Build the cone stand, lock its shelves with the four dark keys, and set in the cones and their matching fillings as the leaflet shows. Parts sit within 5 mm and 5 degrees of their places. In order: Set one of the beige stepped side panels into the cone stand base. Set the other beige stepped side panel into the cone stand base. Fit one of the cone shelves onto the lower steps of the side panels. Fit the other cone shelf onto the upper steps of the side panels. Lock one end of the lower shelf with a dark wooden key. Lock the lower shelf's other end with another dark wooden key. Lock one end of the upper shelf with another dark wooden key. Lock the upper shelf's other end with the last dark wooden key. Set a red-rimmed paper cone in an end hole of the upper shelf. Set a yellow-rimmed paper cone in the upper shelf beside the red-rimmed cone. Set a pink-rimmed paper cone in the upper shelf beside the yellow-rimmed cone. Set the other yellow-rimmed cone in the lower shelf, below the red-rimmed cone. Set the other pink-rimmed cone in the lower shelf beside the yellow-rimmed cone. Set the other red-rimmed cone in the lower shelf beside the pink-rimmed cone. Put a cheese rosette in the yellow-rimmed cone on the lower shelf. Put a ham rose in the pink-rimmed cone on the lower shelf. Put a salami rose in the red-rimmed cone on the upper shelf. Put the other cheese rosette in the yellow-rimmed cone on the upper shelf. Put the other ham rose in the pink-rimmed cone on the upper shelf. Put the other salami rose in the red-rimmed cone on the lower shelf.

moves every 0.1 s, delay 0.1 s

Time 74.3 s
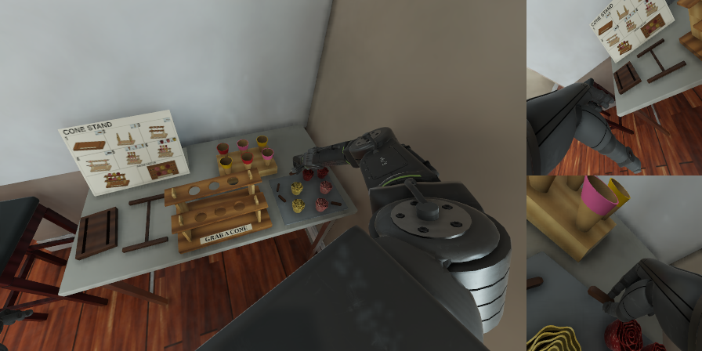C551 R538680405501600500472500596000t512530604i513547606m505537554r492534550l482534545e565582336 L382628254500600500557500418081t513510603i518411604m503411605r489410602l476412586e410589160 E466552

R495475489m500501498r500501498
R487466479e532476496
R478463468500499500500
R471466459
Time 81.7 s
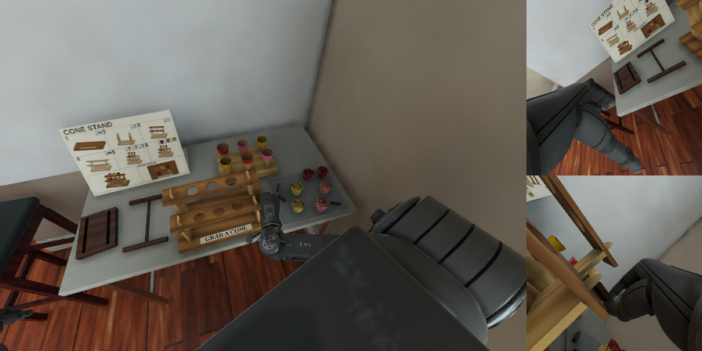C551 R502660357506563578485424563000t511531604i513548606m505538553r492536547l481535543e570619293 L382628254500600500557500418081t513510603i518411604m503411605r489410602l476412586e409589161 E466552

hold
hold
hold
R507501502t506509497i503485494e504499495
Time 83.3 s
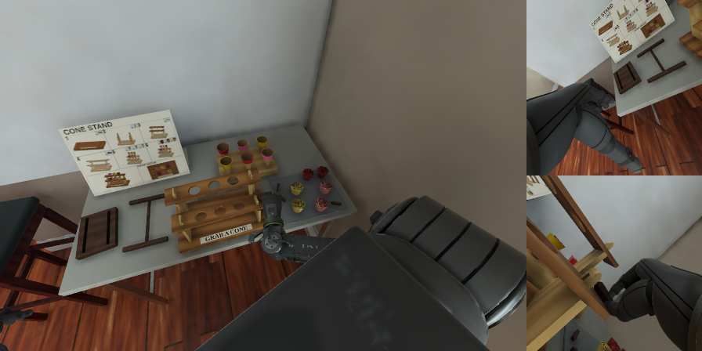C551 R505660357506563578485424563000t513530604i515548606m505538553r492536547l481535543e572619290 L382628254500600500557500418081t513510603i518411604m503411605r489410602l476412586e410589161 E466552

hold
hold
R500500500498501495500e498503494
R500500500495502490500e496505488
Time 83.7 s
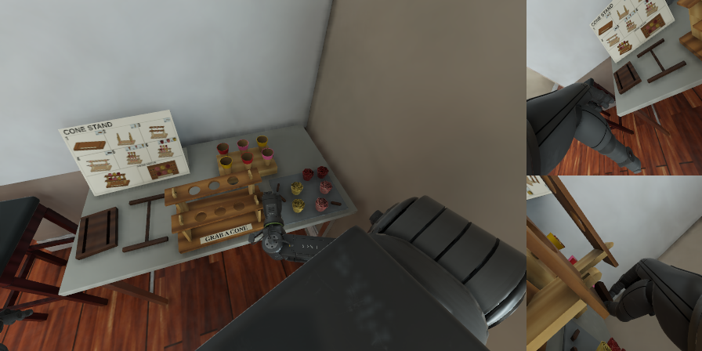C551 R504660358508564577483425564000t513530604i515548606m505538553r492536547l481535543e572619290 L382628254500600500557500418081t513510603i518411604m503411605r489410602l476412586e410589161 E466552

R500500500493502486500e493507484
R500500500493502486500e492507484
R500500500496501490500
hold
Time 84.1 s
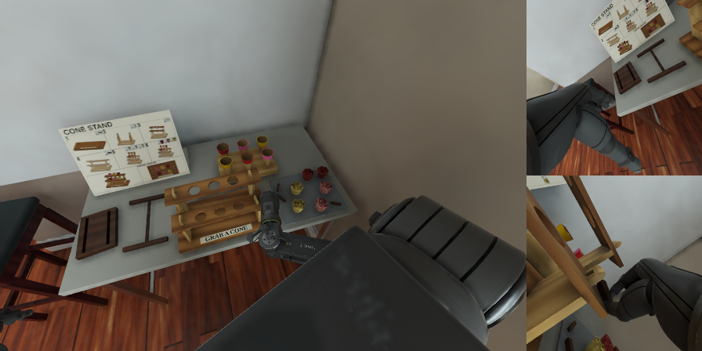C551 R505660358519567572474433569000t514530604i515548606m505538553r492536547l481535543e570621285 L382628254500600500557500418081t513510603i518411604m503411605r489410602l476412586e410589161 E466552

hold
hold
R501500500498499495500e498502494
R500500500496498489500e496503491
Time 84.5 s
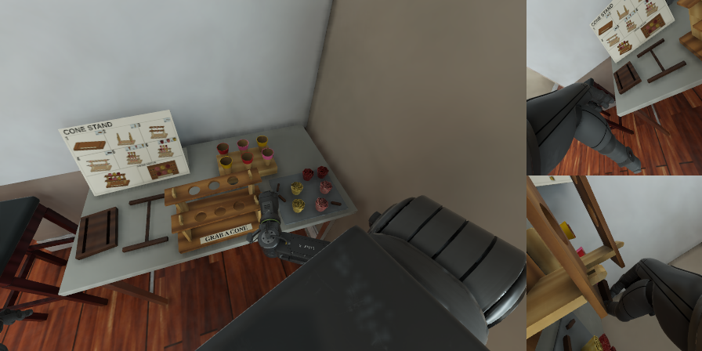C551 R505660358520567572472434569000t515530604i515548606m505538553r492536547l481535543e570621284 L382628254500600500557500418081t513510603i518411604m503411605r489410602l476412586e410589161 E466552

R499500500494496485500
R499500501494496485500
R500500501496497490500
hold
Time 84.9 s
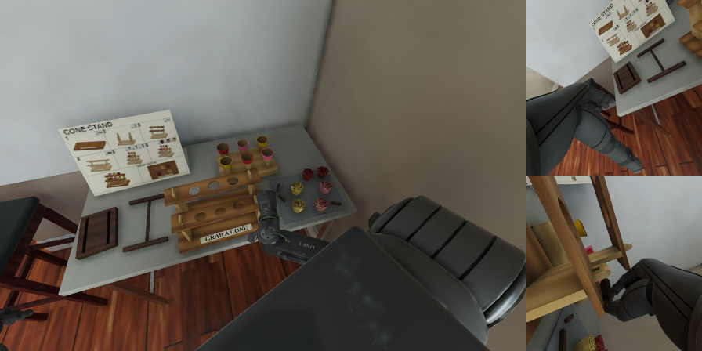C551 R504660358529567568459444572000t515530604i515548606m505538553r492536547l481535543e569622283 L382628254500600500557500418081t513510603i518411604m503411605r489410602l476412586e410589161 E466552

hold
hold
R500500499499497495500
R499500500498493490500
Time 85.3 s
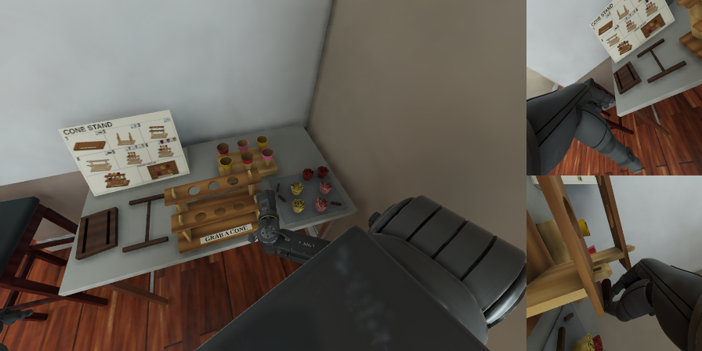C551 R504660358530567568456446572000t515530604i515548606m505538553r492536547l481535543e569621283 L382628254500600500557500418081t513510603i518411604m503411605r489410602l476412586e410589161 E466552

R499500500497491487500
R499500500496491486500
R500500500496491485500
R499500499496491486500
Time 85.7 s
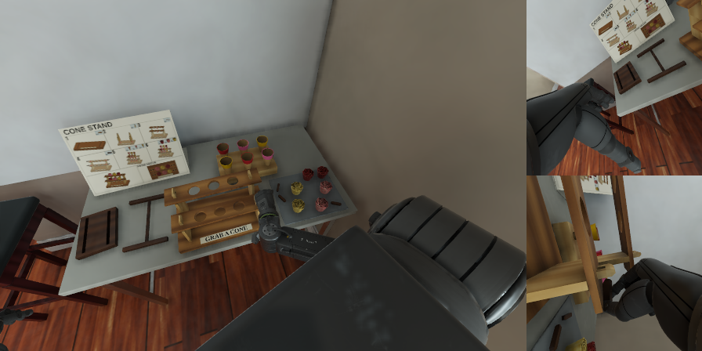C551 R504660358533565569442457569000t515530604i515548606m505538553r492536547l481535543e571620286 L382628254500600500557500418081t513510603i518411604m503411605r489410602l476412586e410589161 E466552

R500500499498493490500
hold
hold
hold
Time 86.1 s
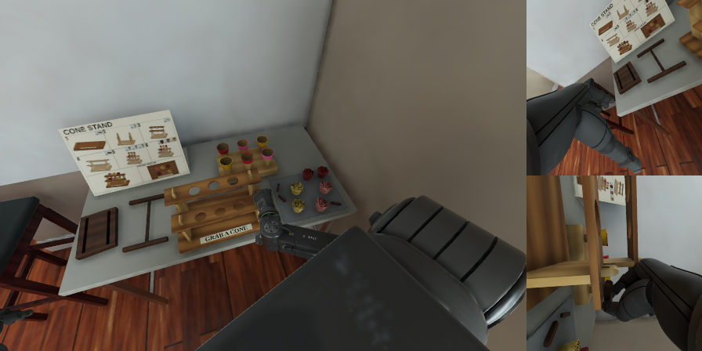C551 R503660358535563570434463566000t514530604i515548606m505538553r492536547l481535543e573619288 L382628254500600500557500418081t513510603i518411604m503411605r489410602l476412586e410589161 E466552

R500500501496505497500
R499499501492510494500
R498499502489513491500e472512494
R498499502488513490500e467514489
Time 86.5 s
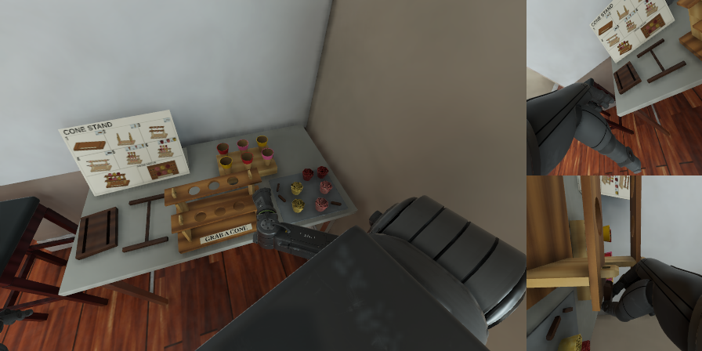C551 R503660358546566560439474575000t514530604i515548606m505538553r492536547l481535543e568621287 L382628254500600500557500418081t513510603i518411604m503411605r489410602l476412586e410589161 E466552

R498500501488513490500e463515486
R498500501489513491500e462513487
R499500500492509493500
hold
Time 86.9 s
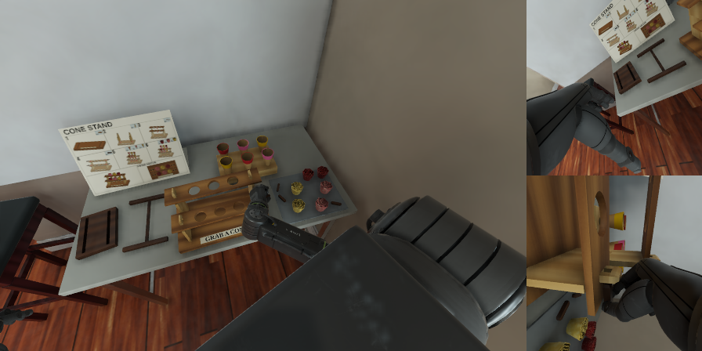C551 R503660358560567545448490585000t514530604i515547606m505538553r492536547l481535543e556625283 L382628254500600500557500418081t513510603i518411604m503411605r489410602l476412586e410589161 E466552

hold
hold
hold
R500499499500503502500e493502494
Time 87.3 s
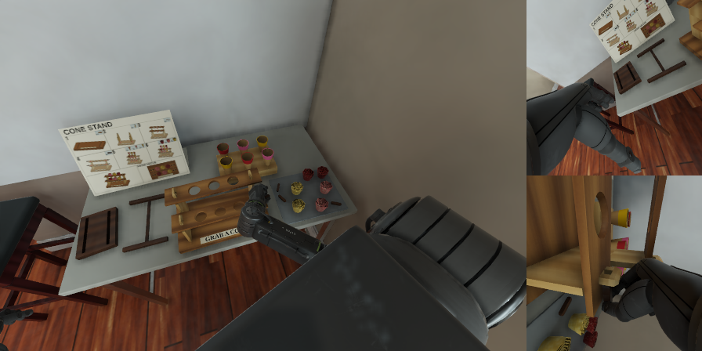C551 R503660358560566544448490585000t514530604i515547606m505538553r492536547l481535543e555626283 L382628254500600500557500418081t513510603i518411604m503411605r489410602l476412586e410589161 E466552

R498499498500506503500e486504490
R493499497
R489499496e481504490
R491499497
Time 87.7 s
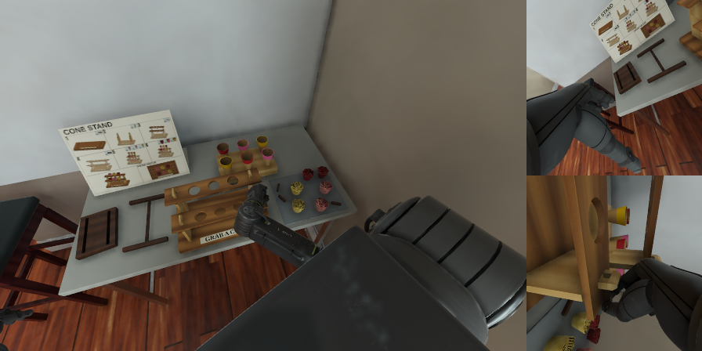C551 R501660357561568541453489588000t514530604i515547606m505538553r492536547l481535543e550627280 L382628254500600500557500418081t513510603i518411604m503411605r489410602l476412586e410589161 E466552

hold
hold
hold
hold
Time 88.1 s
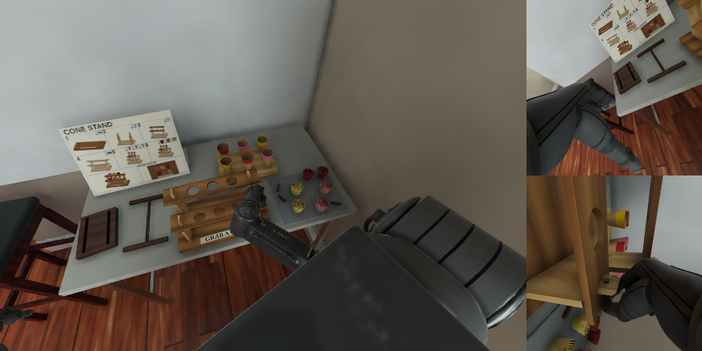C551 R499660357561568541453489588000t514530604i515547606m505538553r492536547l481535543e548627279 L382628254500600500557500418081t513510603i518411604m503411605r489410602l476412586e410589161 E466552

R508500502
R514500504
R514500503
hold
hold
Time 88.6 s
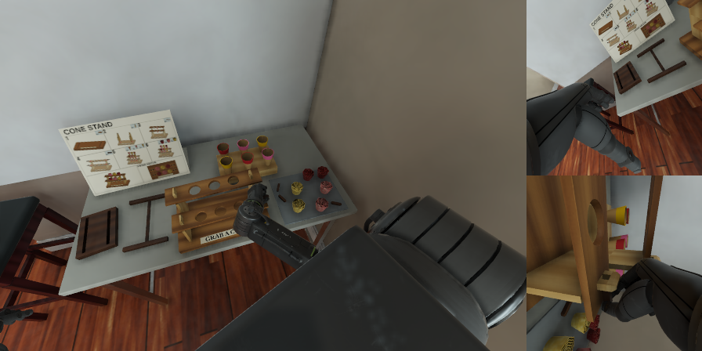C551 R503660358561568541453489588000t514530604i515547606m505538553r492536547l481535543e551627279 L382628254500600500557500418081t513510603i518411604m503411605r489410602l476412586e410589161 E466552

hold
hold
hold
R501500502500507499500t503512497e483502496
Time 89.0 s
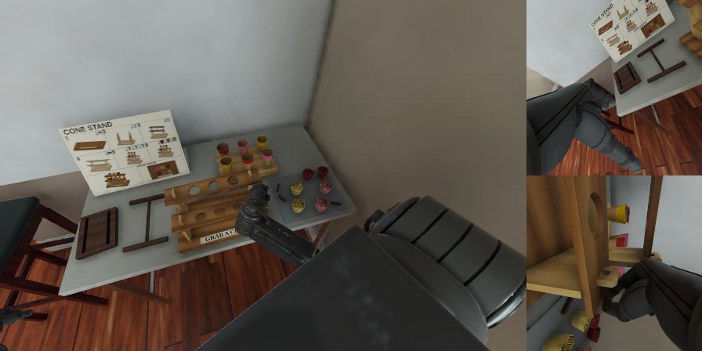C551 R503660358561568541453489588000t514530604i515547606m505538553r492536547l481535543e551627279 L382628254500600500557500418081t513510603i518411604m503411605r489410602l476412586e410589161 E466552

R501500503499514498500e465503493
R500500503498520496500e452503491
R499500502498521496500e448500493
R499500502498521495500e445497493
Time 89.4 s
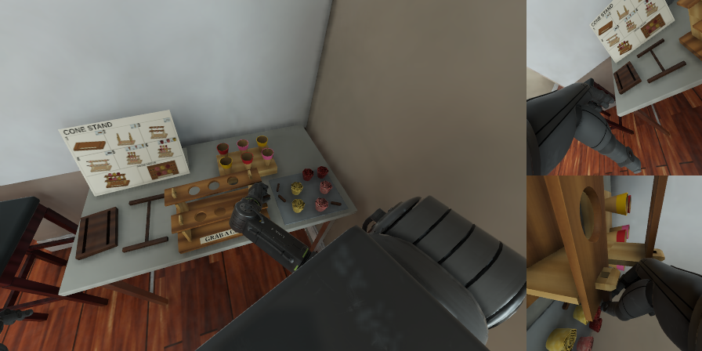C551 R503660359569567529468492594001t514529605i515547605m505538553r492536547l481535543e537628277 L382628254500600500557500418081t513510603i518411604m503411605r489410602l476412586e410589161 E466552

R500501501498520496500e445493493
R500501500498515497500e456492494
R500501500498509498500
R501501501499504499500
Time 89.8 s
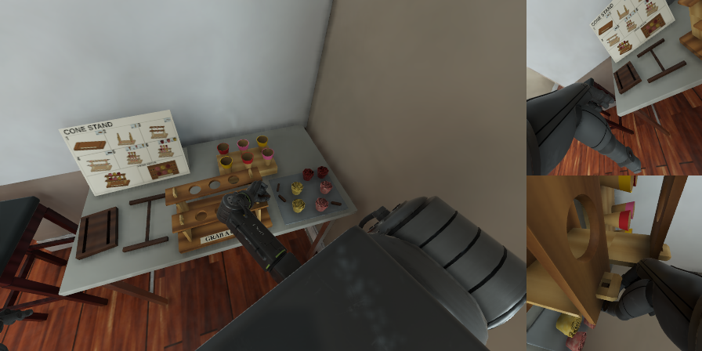C551 R503660359576564512489495599000t514529605i515547606m505538553r492536547l481535543e523626275 L382628254500600500557500418081t513510603i518411604m503411605r489410602l476412586e410590162 E466552

hold
hold
hold
hold
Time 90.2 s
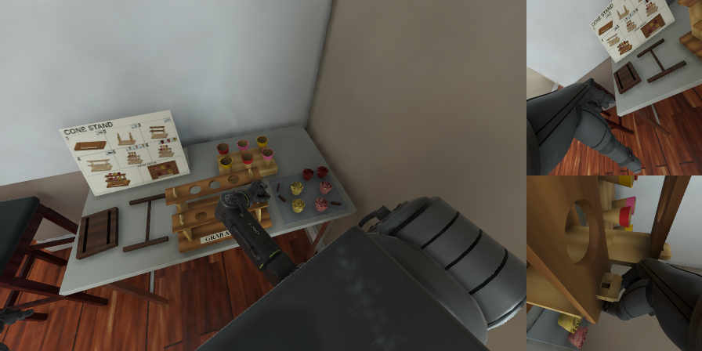C551 R503660359576564511490495599000t514529605i515547606m505538553r492536547l481535543e522626275 L382628254500600500557500418081t513510603i518411604m503411605r489410602l476412586e410590162 E466552

R503501499499501500500
R506500497498500502500
R509498496498500504500
R512495496498499507500e515504493
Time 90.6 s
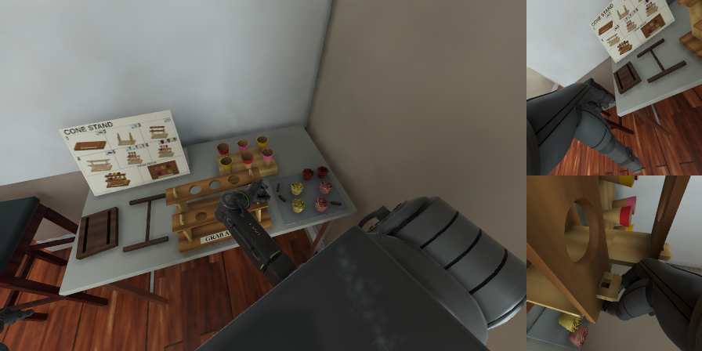C551 R504660357575565511489496599001t515529605i515547605m505538553r492536547l481535543e523626273 L382628254500600500557500418081t513510603i518411604m503411605r489410602l476412586e410589161 E466552

R516492497497498511500e523505495
R521488498496497514500e530506497
R527485503494496518500e534505499
R529483506494495519500e532503499
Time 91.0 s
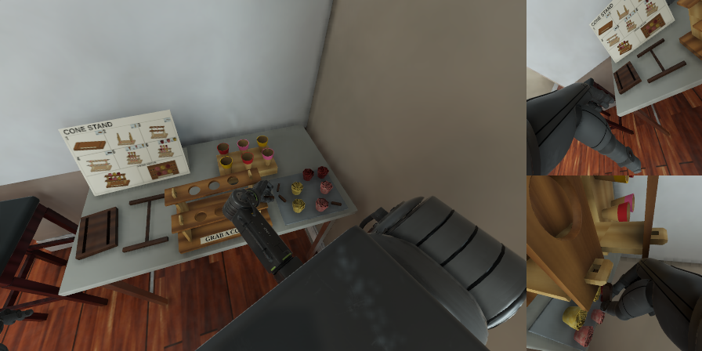C551 R509657357566574510487498599001t515529605i515547605m505538553r492536547l481535543e533628271 L382628254500600500557500418081t513510603i518411604m503411605r489410602l476412586e410589161 E466552

R522487506496496514500t501513495i501488495
hold
hold
R501499500
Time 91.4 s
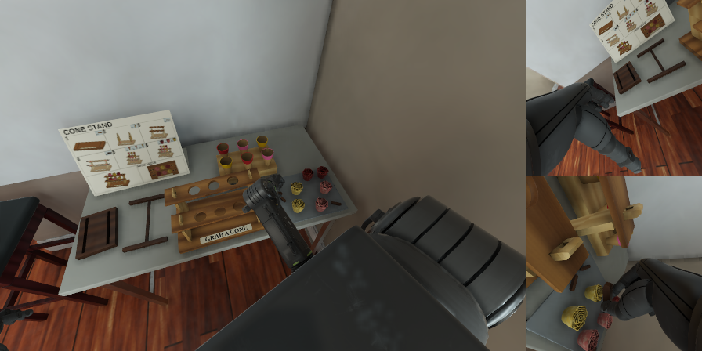C551 R514654358554584509483501599001t515529605i514547605m505538553r492536547l481535543e538628271 L382628254500600500557500418081t513510603i518411604m503411605r489410602l476412586e409589161 E466552

R501499500
R502500502
R506504512500497499500
R510509524501494497500
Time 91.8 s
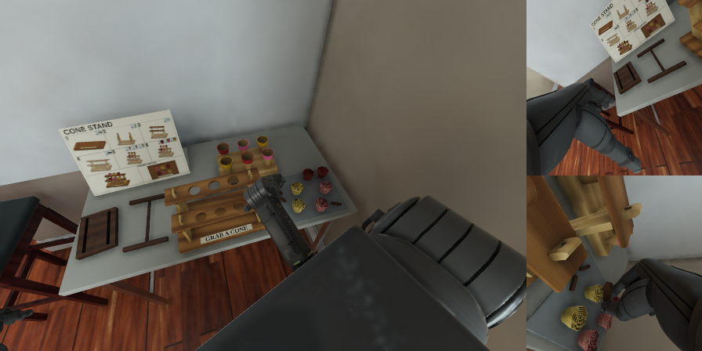C551 R515654360554584509483501598001t515529605i514547605m505538553r492536547l481535543e538628272 L382628254500600500557500418081t513510603i518411604m503411605r489410602l476412586e410589161 E466552

R514513538502490496500
R517516546502487495500
R519518552503486494500t500513496e525494539
R520519554503485494500e526491541
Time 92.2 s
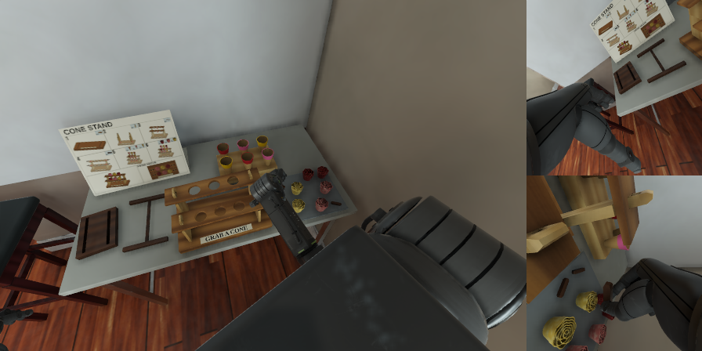C551 R520659374557580518470500595001t515529605i514547605m505538553r492536547l481535543e544627282 L382628254500600500557500418081t513510603i518411604m503411605r489410602l476412586e410589161 E466552

R521521554504485494500
R521523553504485495500
R519529551505484495500
R517534546505485495500
